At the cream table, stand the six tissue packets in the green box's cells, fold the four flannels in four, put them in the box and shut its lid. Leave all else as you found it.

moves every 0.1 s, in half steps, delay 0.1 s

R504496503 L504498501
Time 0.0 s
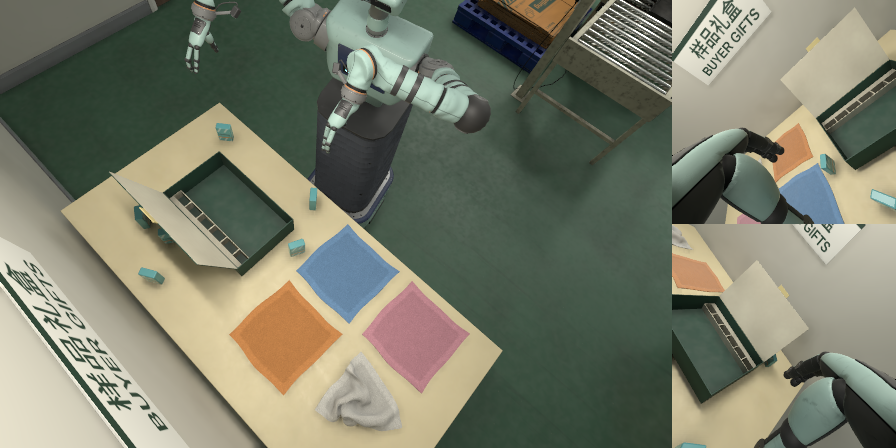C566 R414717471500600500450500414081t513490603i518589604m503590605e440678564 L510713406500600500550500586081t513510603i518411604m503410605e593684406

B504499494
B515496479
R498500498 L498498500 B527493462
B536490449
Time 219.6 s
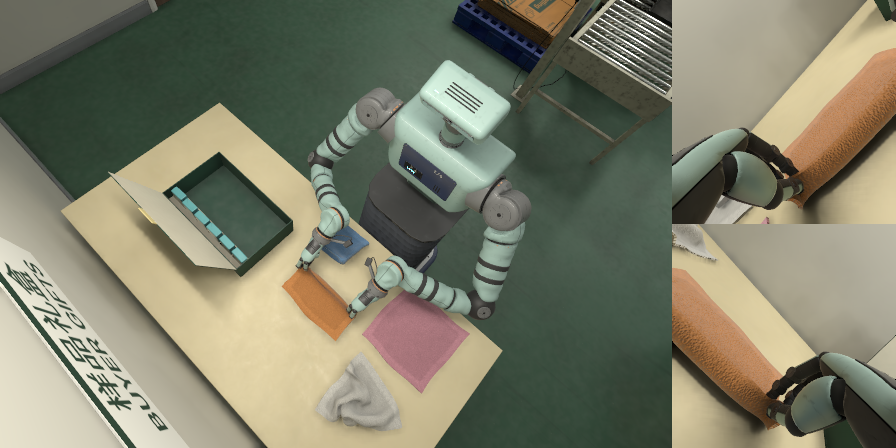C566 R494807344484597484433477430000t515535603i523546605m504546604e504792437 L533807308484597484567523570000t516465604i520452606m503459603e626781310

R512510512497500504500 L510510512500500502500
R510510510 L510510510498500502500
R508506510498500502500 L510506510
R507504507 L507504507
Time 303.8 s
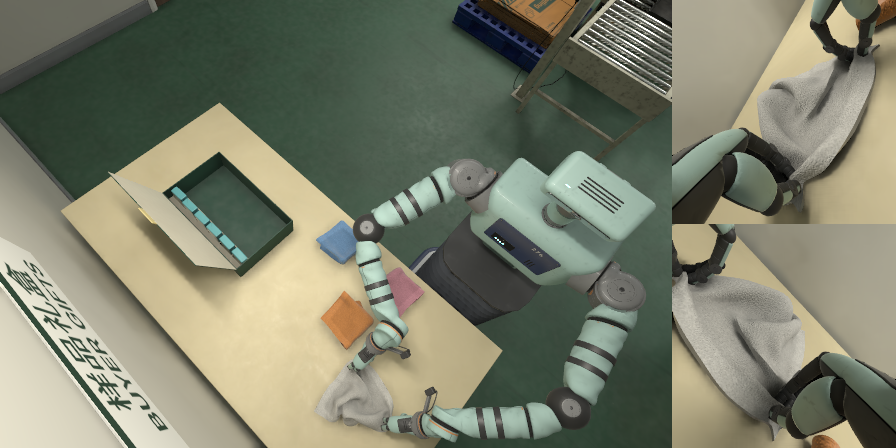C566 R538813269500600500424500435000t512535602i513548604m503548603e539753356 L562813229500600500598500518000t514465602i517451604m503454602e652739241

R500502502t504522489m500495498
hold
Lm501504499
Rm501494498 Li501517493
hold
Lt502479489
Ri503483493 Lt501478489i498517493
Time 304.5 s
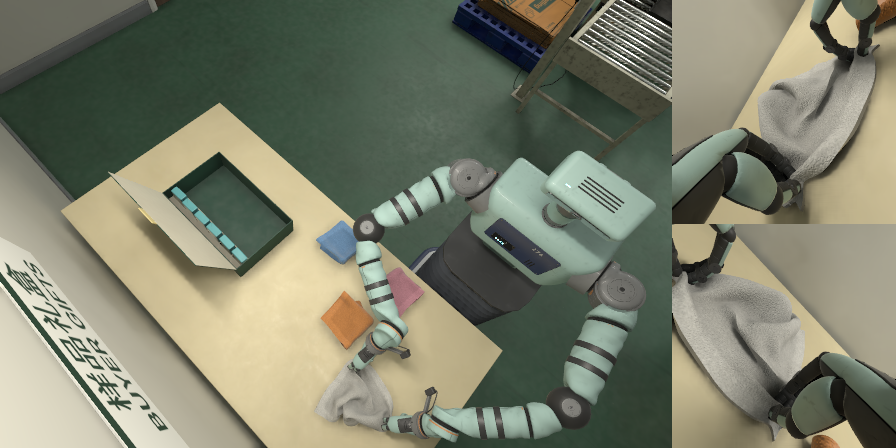C566 R538813269499600500424500435000t512535603i514548604m504547604e539753356 L562812229500600500598500518000t515465603i519451604m504455603e652739241

hold
R502500500t504523489 L504498503
R502496502 L504494503m500504498
R502488502500498498500i503483492 L504486503500498500500
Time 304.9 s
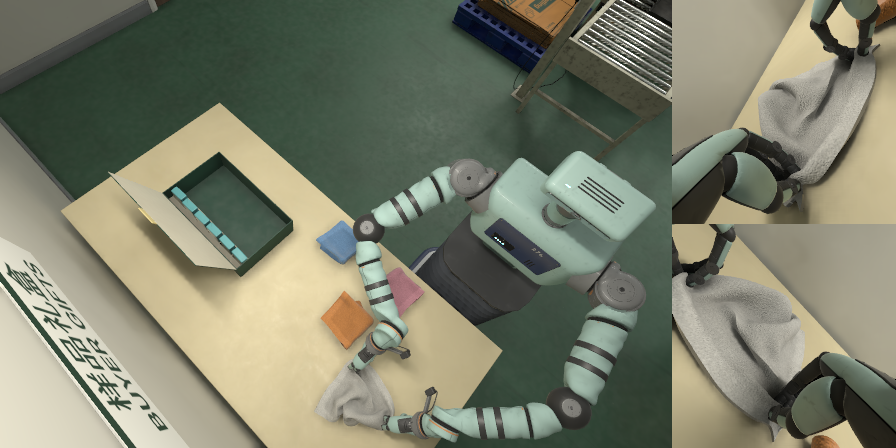C566 R538813269499600500424500435000t512534603i514547604m504547604e539753356 L562812229500600500598500518000t515464602i523453604m504455603e652739241

R502480502m500494497 L504476503
R504474503t504524488i502482492 L506470503500496500500m500503499
R504472503 L509468504500496500500
R504470503 L513466507500494500500t504483491
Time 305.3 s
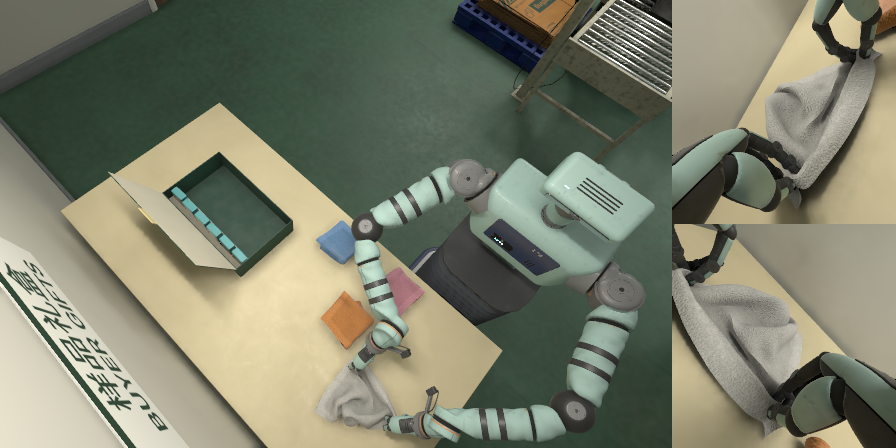C566 R538809269500600500424500435000t514535603i517548605m503547604e538751356 L562809229500600500598500520000t512459601i524454604m504456602e653736240

R507466503 L519462508500490502500
R511460504498498502500 L524458511500486502500
R517456507m501495498 L530454512500484502500
R519454510498498502500 L532454514500484502500i493515493
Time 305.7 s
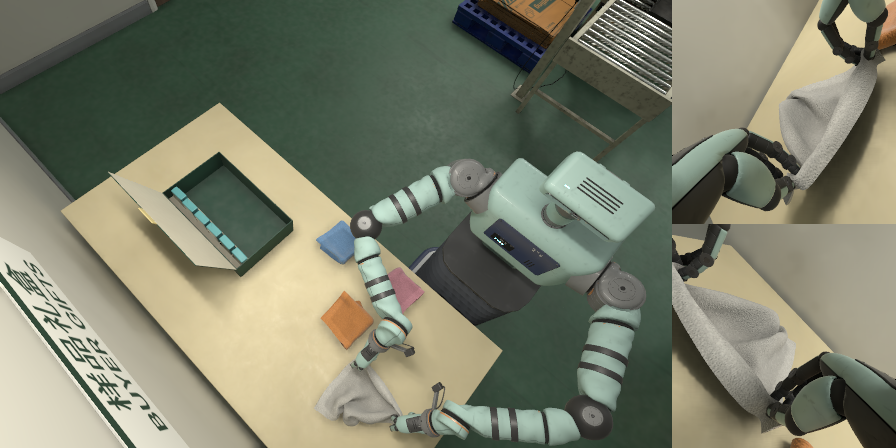C566 R540802270500600499425499434000t515535603i519547605m503546603e536748357 L566801230499600500596501527000t511459601i524454604m503456602e658729237

R519452510498496502500 L534456515500484502500
R519452510500496502500i497481492 L532456512500482502500
R517452509499498504500 L532454512500482502500i499518492m501506497
R519454510497498504500m500494497e494474501 L532456514498484502500e523468494
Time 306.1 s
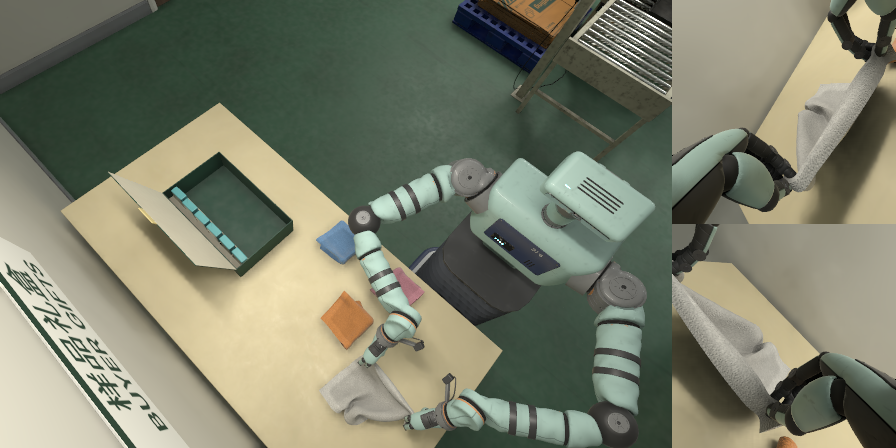C566 R543793271498600498426497432000t515535603i519547605m504546604e535744358 L573791233497600499592504539000t507458600i516452605m503454604e665722234

R520454512t501525487i497481491 L532456516497484504500e523468496
R520454514498498502500 L533456519499484504500t508483491m501507497
R522456514497496504500 L533458519498486502500
R523458517497496504500 L533460520498488502500
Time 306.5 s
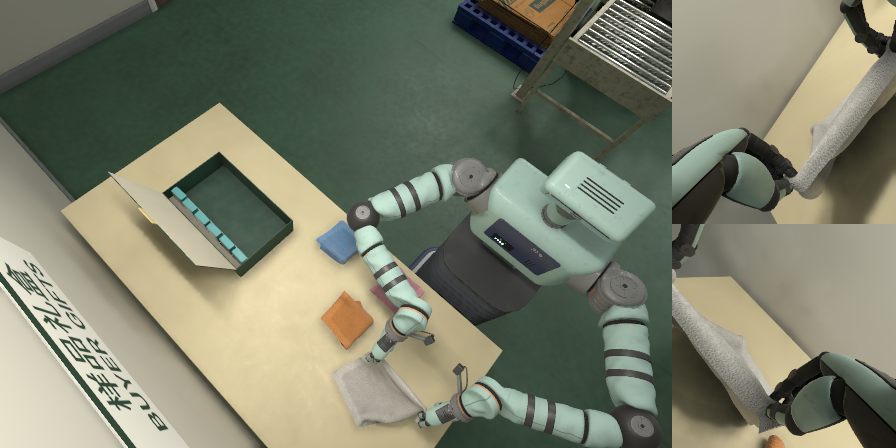C566 R547783273496600496427494431000t515535604i519547606m504545604e533738359 L579782236494600497586507551000t508459601i518453605m504454604e671715232

R523458517497498504500 L532458522497488504500
R525458517497498504500 L533460520497486504500
R525458517497498504500 L533460520497486504500
R523458517497496504500 L534460523498488502500
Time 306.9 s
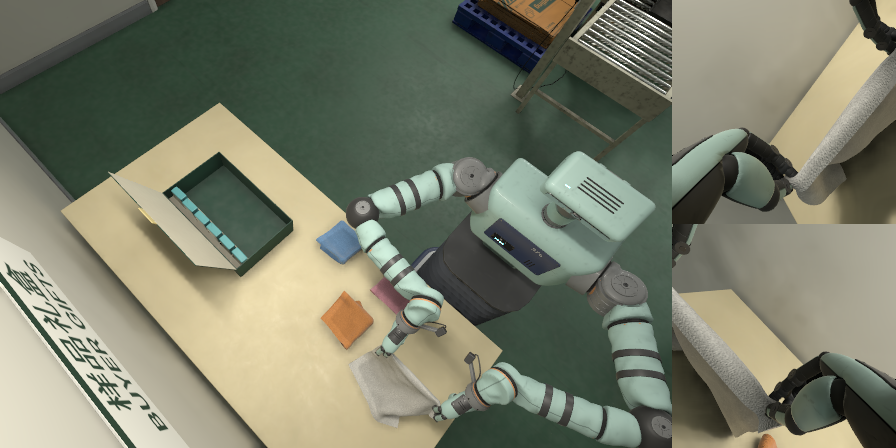C566 R553774276494600493429490430000t516535604i520547606m504545604e532734360 L586773240492599494580510559000t508459601i518453605m504454604e677710232

R523458517497496504500 L534458523498488502500
R525458517498498502500 L533460520497488504500
R525462517498498502500 L530464522497488504500
R523466519497498504500 L528468522498488502500
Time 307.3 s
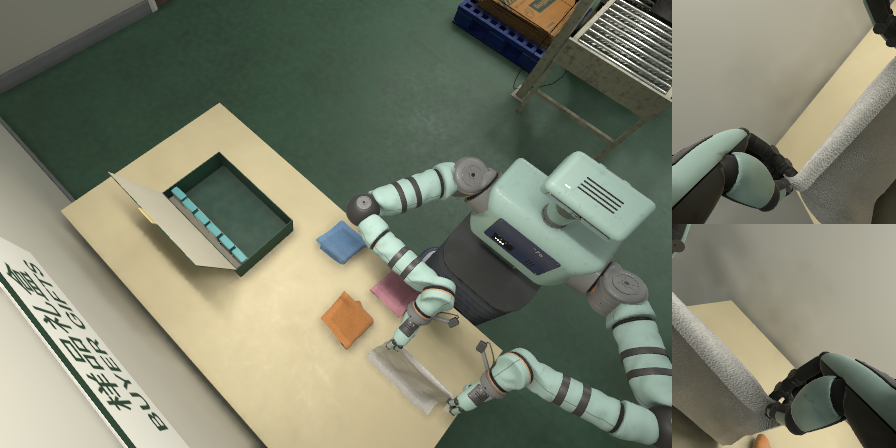C566 R559764280491599490431487428000t516535604i520547606m504545604e531727360 L594764245489599491573514567000t508459601i518454605m504454604e682703233

R521470520497498504500 L526472523498490502500
R517476517497498504500 L523476521498492502500
R513482515 L519482516498494502500
R508488510 L514488511
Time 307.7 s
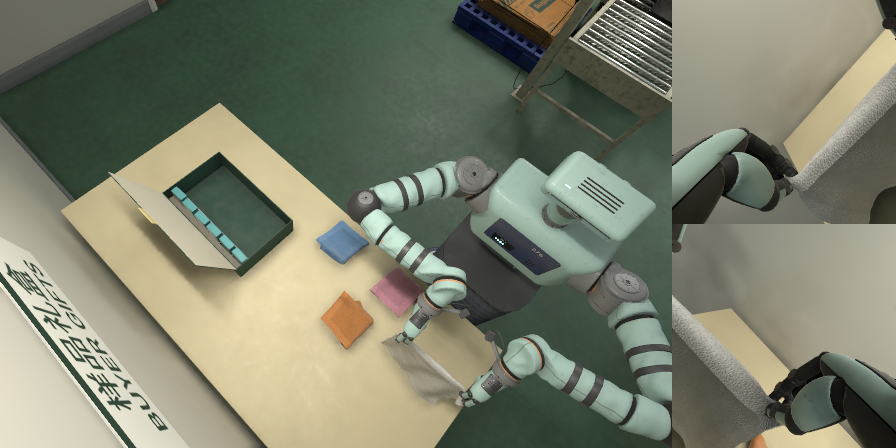C566 R562759283489599488433483428000t516535604i520547606m504545604e531723360 L599759249488599488568517571000t508459601i518454605m504454604e683700234

hold
R502496502
hold
hold
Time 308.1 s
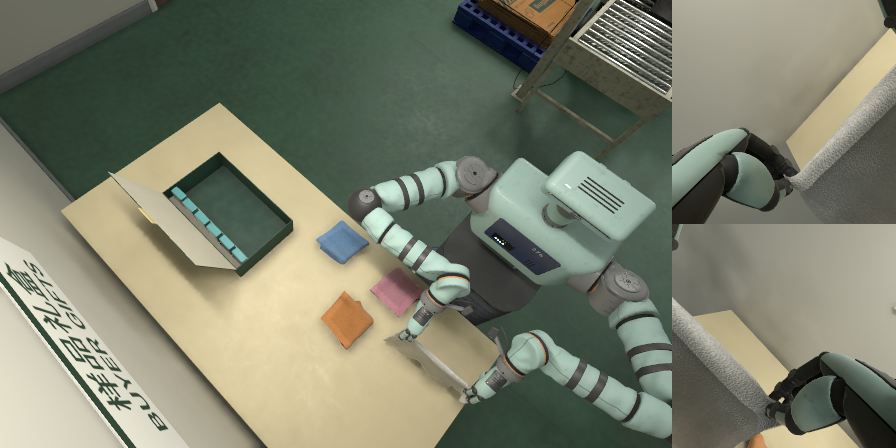C566 R564758284489599488433483428000t516535604i520547606m504545604e531722360 L601758250488598488567517572000t508459601i518454605m504454604e684699234

hold
hold
hold
hold
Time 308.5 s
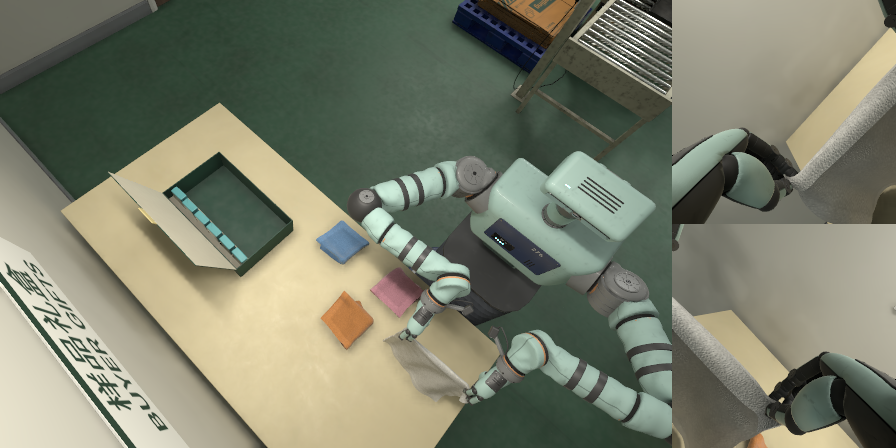C566 R564758284489599488433483428000t516535604i520547606m504545604e531722360 L601758250488598488567517572000t508459601i518454605m504454604e684699234

hold
hold
hold
hold
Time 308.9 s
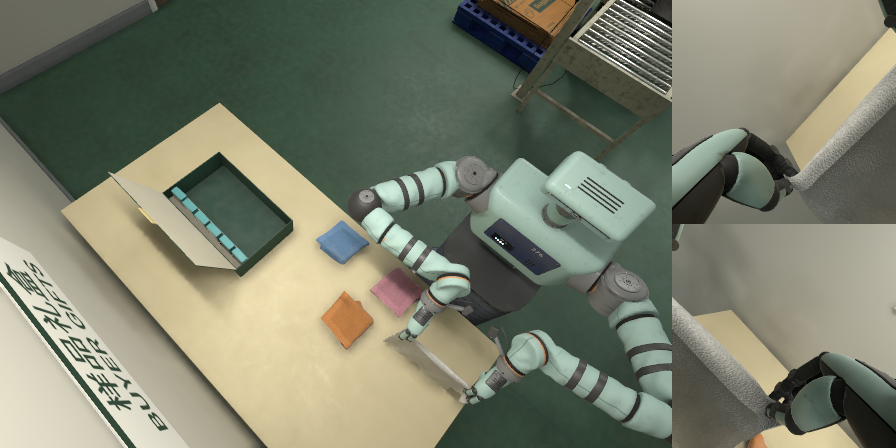C566 R564758284489599488433483428000t516535604i520547606m504545604e531722360 L601758250488598488567517572000t508459601i518454605m504454604e684699234

hold
hold
hold
hold
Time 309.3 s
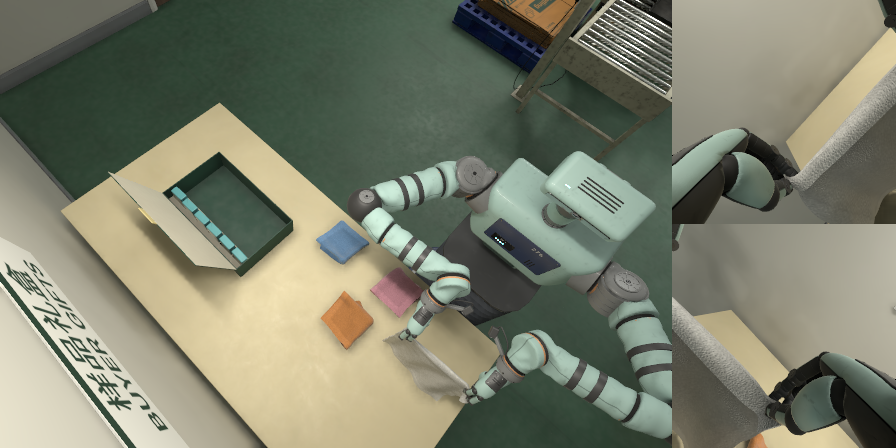C566 R564758284489599488433483428000t516535604i520547606m504545604e531722360 L601758250488598488567517572000t508459601i518454605m504454604e684699234

hold
hold
hold
hold
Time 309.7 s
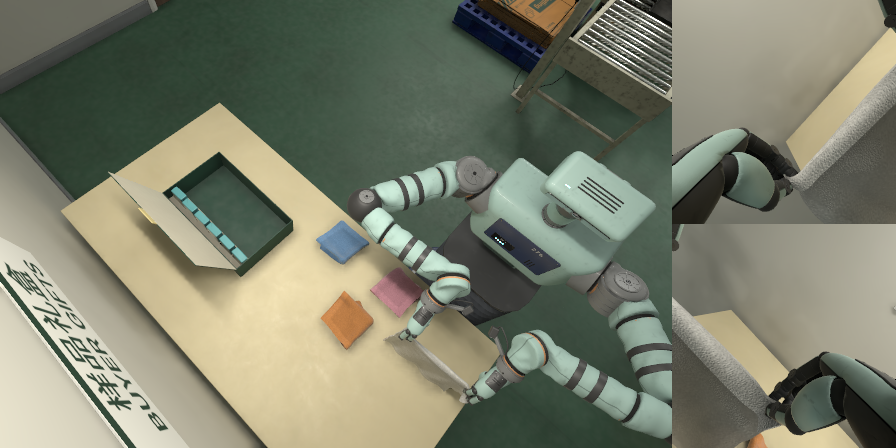C566 R564758284489599488433483428000t516535604i520547606m504545604e531722360 L601758250488598488567517572000t508459601i518454605m504454604e684699234

hold
hold
hold
hold
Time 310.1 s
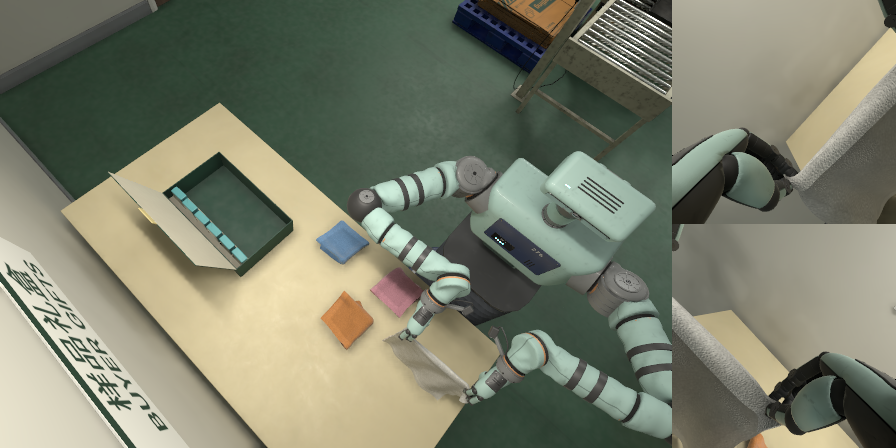C566 R564758284489599488433483428000t516535604i520547606m504545604e531722360 L601758250488598488567517572000t508459601i518454605m504454604e684699234

hold
hold
hold
hold
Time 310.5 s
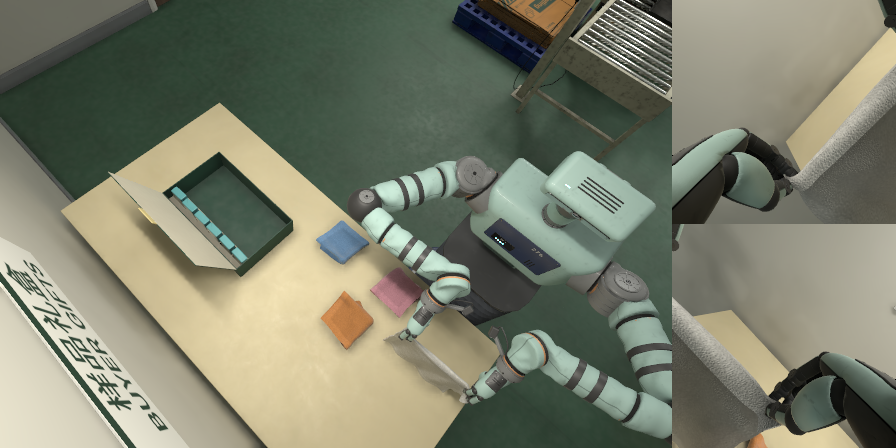C566 R564758284489599488433483428000t516535604i520547606m504545604e531722360 L601758250488598488567517572000t508459601i518454605m504454604e684699234

hold
hold
hold
hold
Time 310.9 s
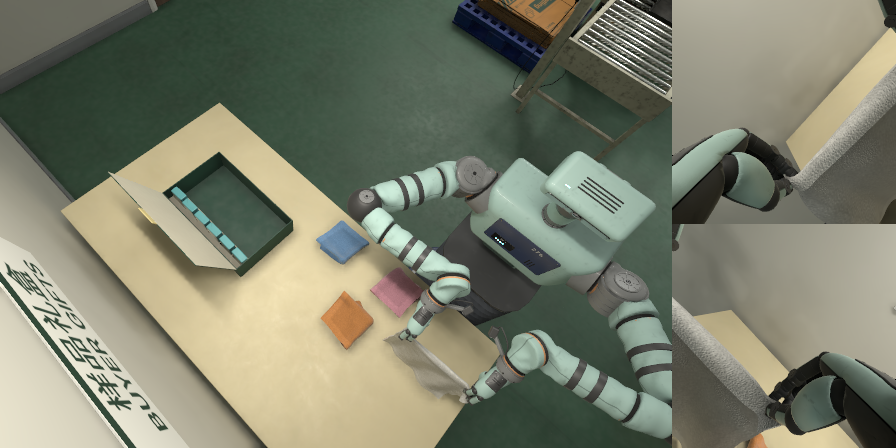C566 R564758284489599488433483428000t516535604i520547606m504545604e531722360 L601758250488598488567517572000t508459601i518454605m504454604e684699234

hold
hold
hold
hold
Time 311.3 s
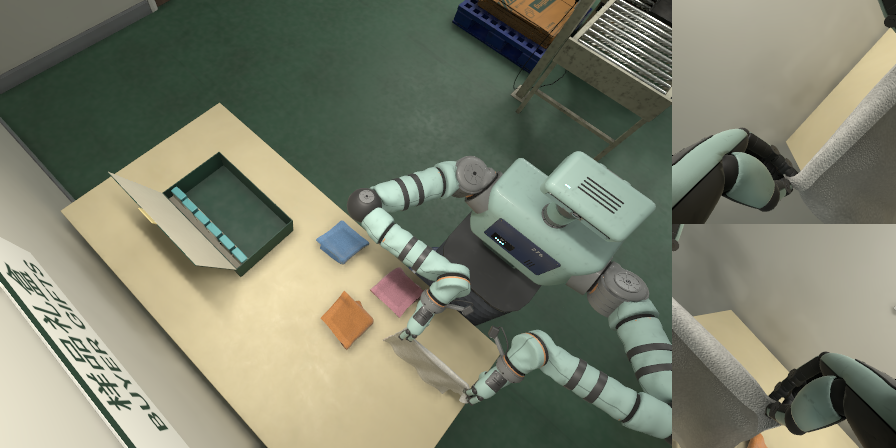C566 R564758284489599488433483428000t516535604i520547606m504545604e531722360 L601758250488598488567517572000t508459601i518454605m504454604e684699234

hold
hold
hold
hold
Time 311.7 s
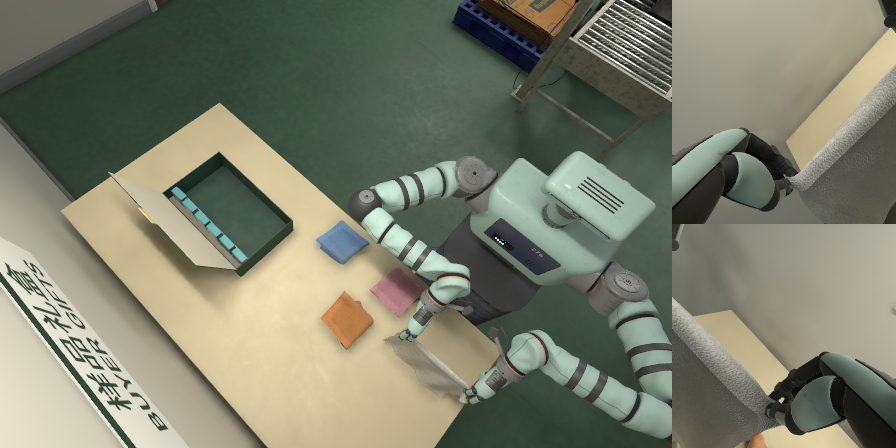C566 R564758284489599488433483428000t516535604i520547606m504545604e531722360 L601758250488598488567517572000t508459601i518454605m504454604e684699234

hold
hold
hold
hold
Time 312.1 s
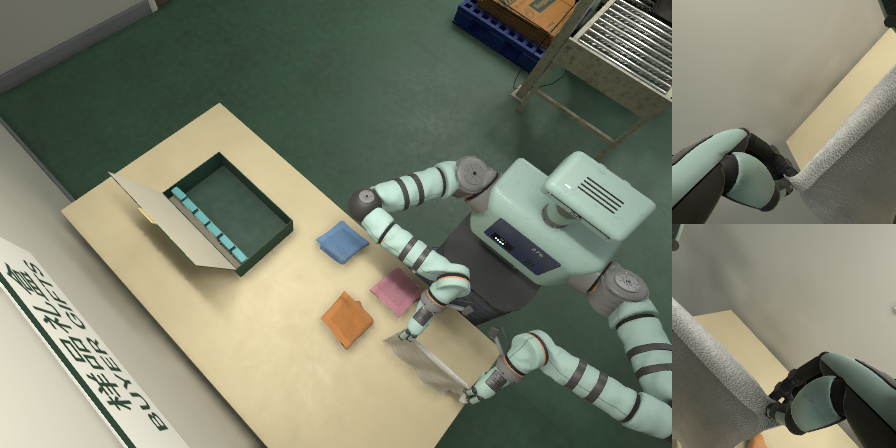C566 R564758284489599488433483428000t516535604i520547606m504545604e531722360 L601758250488598488567517572000t508459601i518454605m504454604e684699234

hold
hold
hold
hold
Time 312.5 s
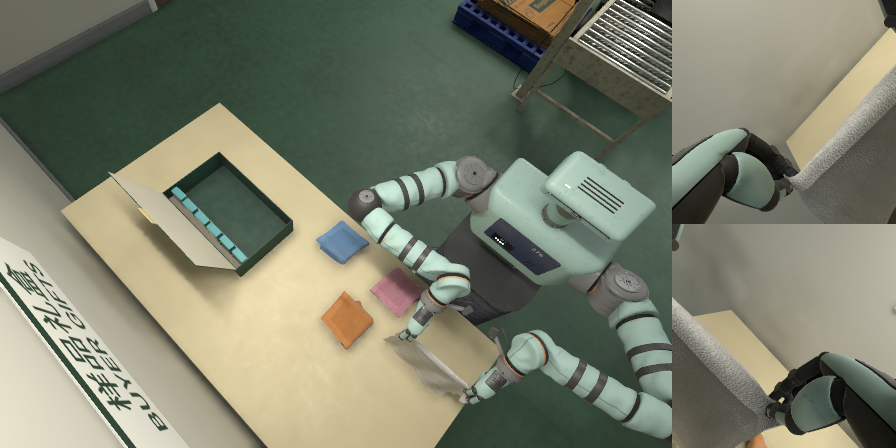C566 R564758284489599488433483428000t516535604i520547606m504545604e531722360 L601758250488598488567517572000t508459601i518454605m504454604e684699234

hold
hold
hold
hold
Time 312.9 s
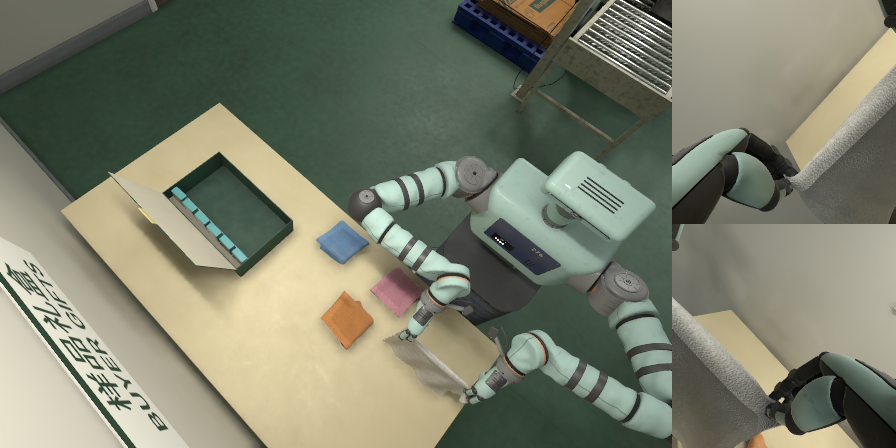C566 R564758284489599488433483428000t516535604i520547606m504545604e531722360 L601758250488598488567517572000t508459601i518454605m504454604e684699234

hold
hold
hold
hold
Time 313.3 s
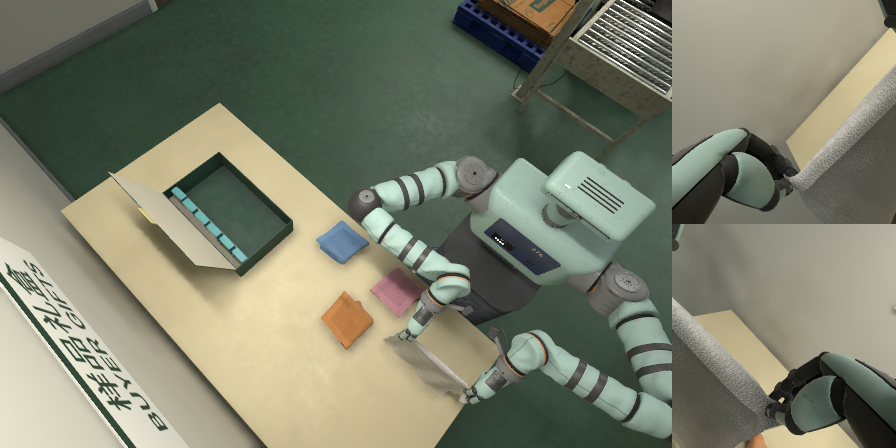C566 R564758284489599488433483428000t516535604i520547606m504545604e531722360 L601758250488598488567517572000t508459601i518454605m504454604e684699234

hold
hold
hold
hold
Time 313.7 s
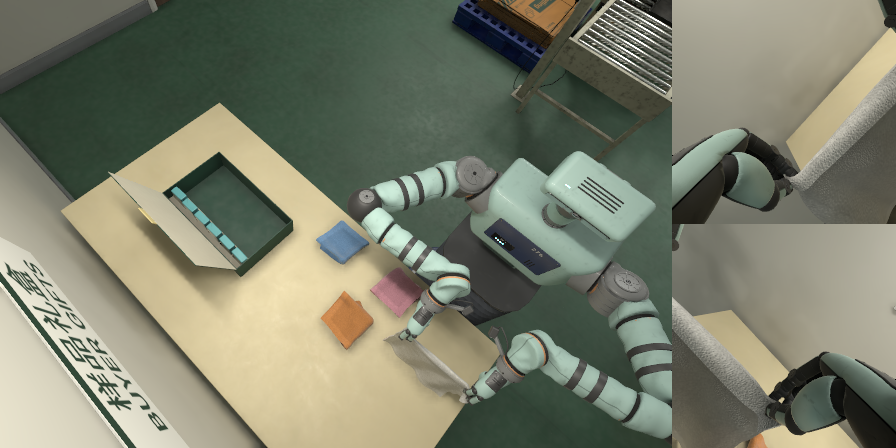C566 R564758284489599488433483428000t516535604i520547606m504545604e531722360 L601758250488598488567517572000t508459601i518454605m504454604e684699234

hold
hold
hold
hold
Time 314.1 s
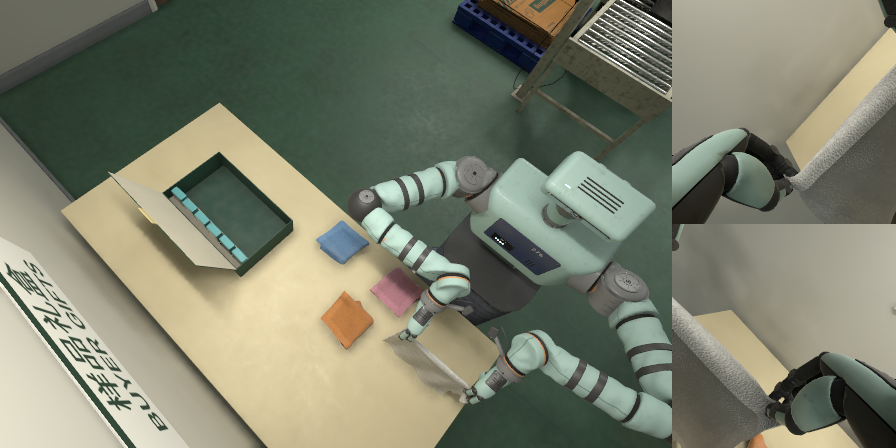C566 R564758284489599488433483428000t516535604i520547606m504545604e531722360 L601758250488598488567517572000t508459601i518454605m504454604e684699234

hold
hold
hold
hold
R505498507505500497500 L505496507505500495500
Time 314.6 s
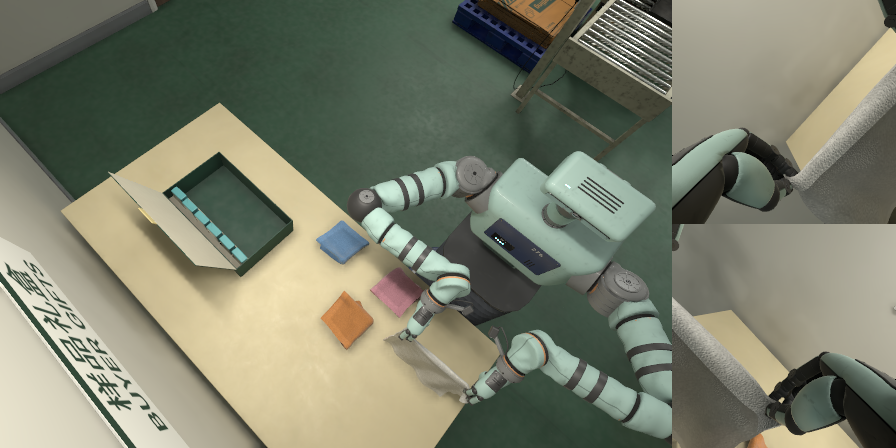C566 R564758284489599488433483428000t516535604i520547606m504545604e531722360 L601758250488598488567517572000t508459601i518454605m504454604e684699234

R510496512510500492500 L510494512510500490500
R515492519515500485500 L515494517515500485500
R520492524520500481500 L518494524520500481500
R522494524522500480500t501525487 L519492526522500480500
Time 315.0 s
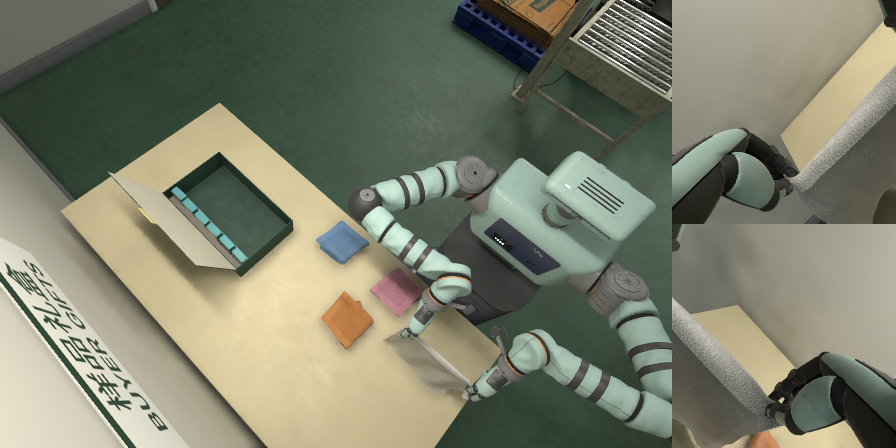C566 R566757286495600494432493427000t516535604i520547606m504545604e531719360 L603757252495600494568508573000t508459601i518454605m504454604e684697235

R520494522522500480500 L520492524522500480500
R515498517519500483500 L513498519519500483500
R508504510515500487500 L506504511517500487500e493494503
R498510500510500490500 L498510500512500492500
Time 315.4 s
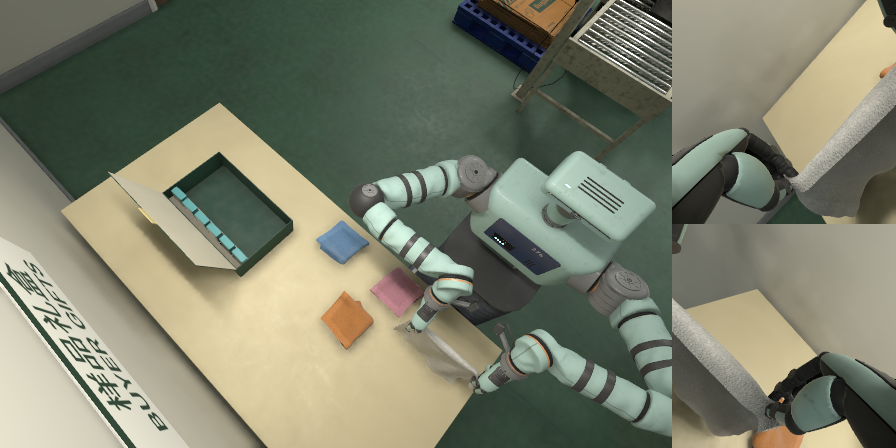C566 R570757291509599510433513427000t516535604i520546606m504545604e532715359 L607757258509599509567487573000t508459601i518454605m504454604e684694236

R491514492507500493500 L491514492505500495500
R488514488 L490514488503500496500
R488514488 L488512488
R488512488 L487510485
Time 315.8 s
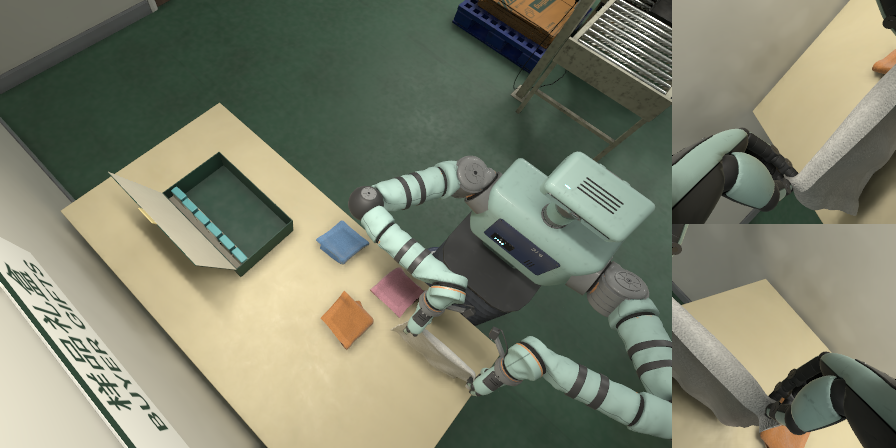C566 R569760290515598515434521428000t516535604i520546606m504545603e532718359 L606760256514598515566479572000t508459601i518454605m504454604e682695236

R487510485 L487510485
R485508485 L487510485
R485510485 L487510483
R485512485 L485512483
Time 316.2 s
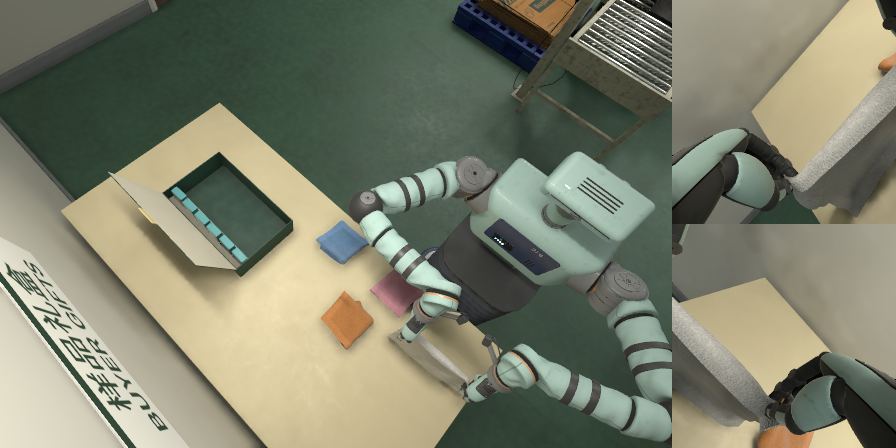C566 R566763286515598515434521428000t516535604i520546606m504545603e532721358 L602763253514598515566479572000t508459601i518454605m504454604e679698235

R485514483 L485514485498500502500
R485516483498500502500 L485514483
R483516483497500504500e503532494 L485516483498500502500
R485516483497500504500e503532496 L483518483497500504500
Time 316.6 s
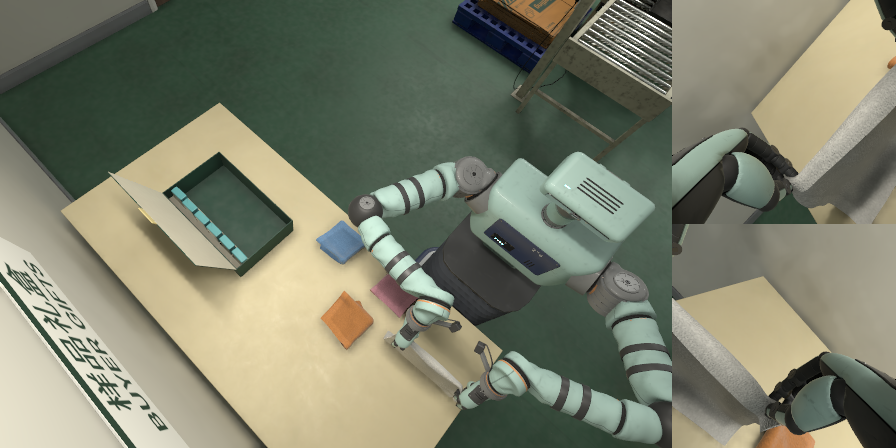C566 R562767282514598515434521428000t516535604i520546606m504545603e533725356 L598767249514598515566480572000t508459601i518454605m504454604e677701234

R485520485497500504500 L483518483497500504500
R485520485495500503500 L485520483497500504500
R485522483 L485520483495500503500
R485522483497500504500 L485522485495500503500
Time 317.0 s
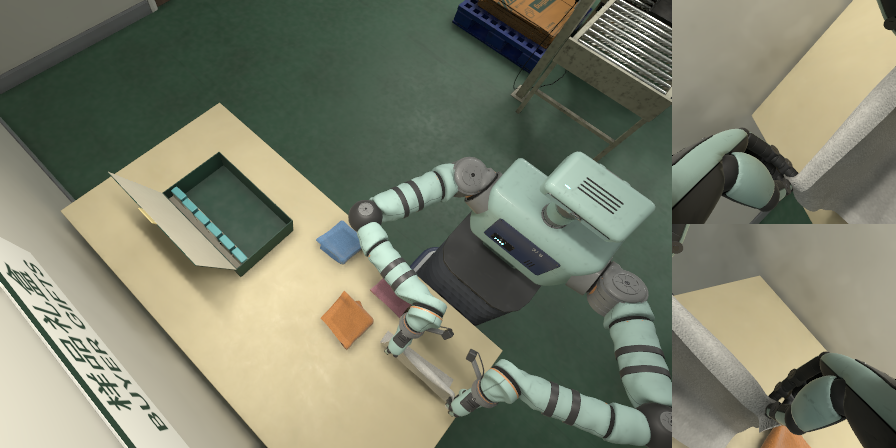C566 R558772277512598513433518428000t516535604i520546606m504545603e534732355 L594772244512598513567483572000t508459601i518454605m504454604e674706234

R485524485495500503500 L485524485497500504500
R485524485495500503500 L485524483497500504500
R485524483495500503500 L485524483495500503500
R485524483495500503500 L485524483495500503500
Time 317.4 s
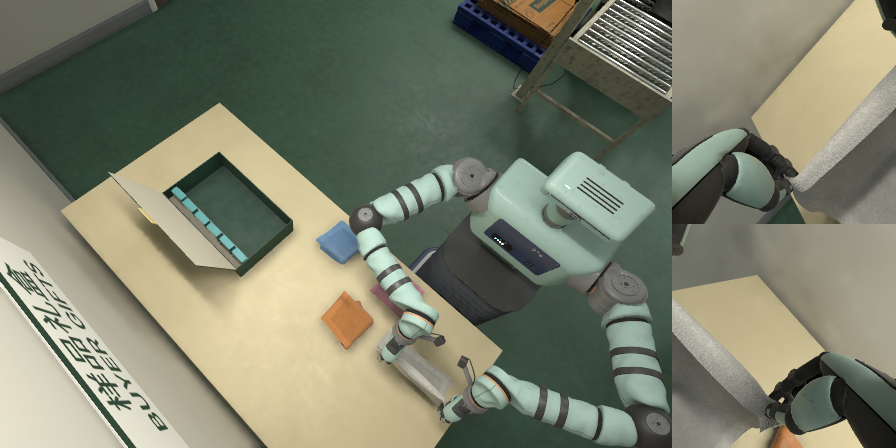C566 R554778273510599510433514427000t516535604i520546606m504545603e535737354 L590778239510599510567486573000t508459601i518454605m504454604e671710233

R485524485497500504500 L485524485497500504500
R485526485497500504500 L487524485497500506500
R485524485495500503500 L485524483495500505500
R485524483495500503500 L485524483495500503500
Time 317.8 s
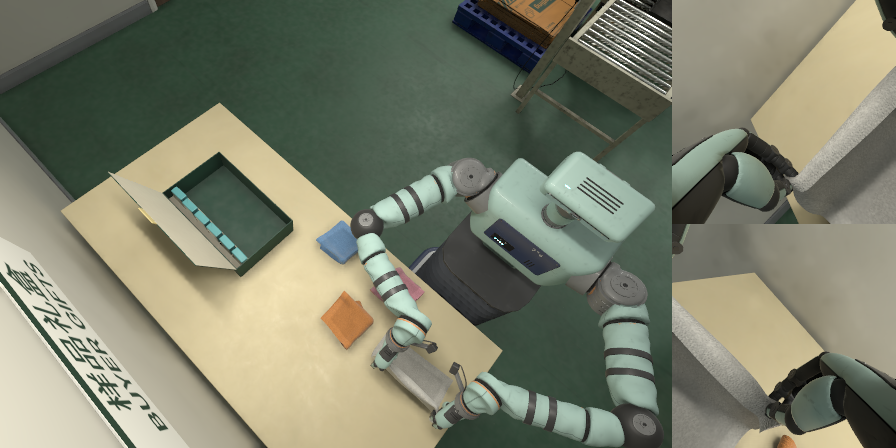C566 R550784269508599508433512427000t516535604i520547606m504545603e536740353 L587784236507599508568489573000t508459601i518454605m504454604e669714233

R487524485495500503500 L487524485497500504500
R488518490 L488518488497500504500
R491512492498500502500 L492512490
hold
